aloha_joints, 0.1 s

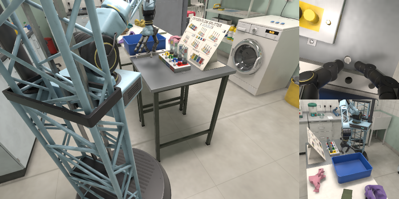R joints 11 54 35 81 -35 67 -114, 792 113 867, -15 -10 -98, -83 56 7, 21, tips 0 -23 175, 30 118 163, 0 21 178, -30 122 159. Torso joints 466. Base. Camera -334 -398 1290, 72 35 -60, 40 -91 -5
[0.184, 0.949, 0.610, 1.405, -0.603, 1.163, -1.982, 0.14, 0.000, -0.023, 0.175, 0.030, 0.118, 0.163, 0.000, 0.021, 0.178, -0.030, 0.122, 0.159, 0.466, 0.000, 0.000, 0.000]

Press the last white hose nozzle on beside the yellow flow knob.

[0.178, 0.970, 0.600, 1.407, -0.612, 1.141, -1.976, 0.14, 0.000, -0.023, 0.175, 0.030, 0.125, 0.157, 0.000, 0.022, 0.178, -0.030, 0.125, 0.156, 0.466, 0.000, 0.000, 0.000]
